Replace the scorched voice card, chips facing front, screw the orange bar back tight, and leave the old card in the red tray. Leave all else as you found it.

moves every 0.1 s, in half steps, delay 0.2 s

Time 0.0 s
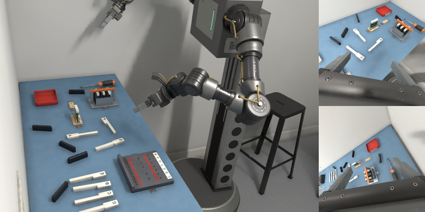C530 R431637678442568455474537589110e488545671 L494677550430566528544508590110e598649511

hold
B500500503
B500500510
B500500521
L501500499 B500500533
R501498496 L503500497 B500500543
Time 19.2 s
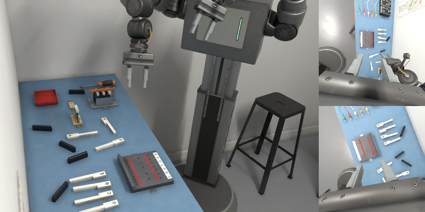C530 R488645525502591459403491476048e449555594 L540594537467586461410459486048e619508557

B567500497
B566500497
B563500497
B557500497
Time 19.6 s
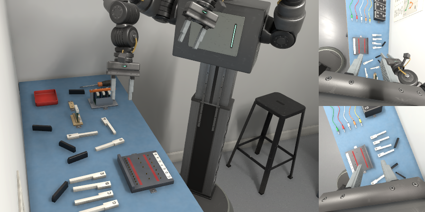C530 R476645500501591459403491477048e438555569 L529594512467586461409460487048e608508531

B549500497
B540500498
B530500498
B518500499
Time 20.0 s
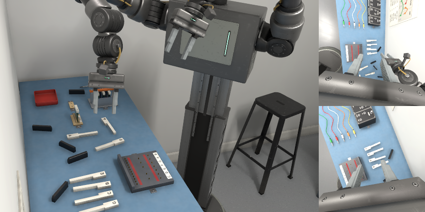C530 R465646477501591459403491477048e428555547 L518595488467586462409460488048e598508508

hold
B501500496
B499500490
B500500481
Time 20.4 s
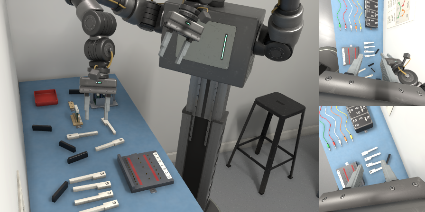C530 R461646469501591459403491478048e424555540 L514595481467586462409460488048e594508500

B500500474
R494502497 L494502497 B500500466
B500500459
R499498504 B500500452
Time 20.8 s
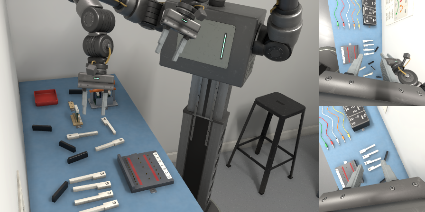C530 R457645476499591459402491483048e422555547 L510594485465586463409459493048e590508498

L500498506 B500500446
B500500440
R499500501 B500500435
B500500431
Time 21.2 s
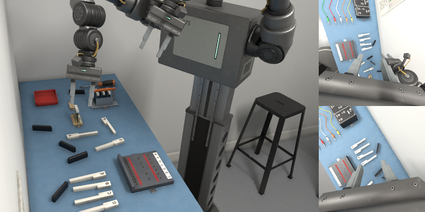C530 R443645491493591460400491496048e419555567 L497594493460586468409460505048e579508496

B500500427
R501500501 B500500422
B500500419
B500500417
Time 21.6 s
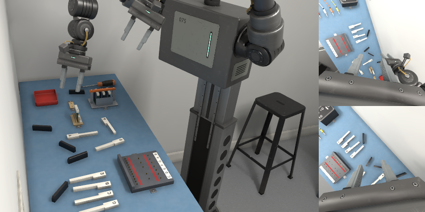C530 R428645517485591462402491516048e420555597 L481595508455586477412460524048e561508494

R501498501500502500500 B500500416
B500500415
L500500500 B500500414
B500500414
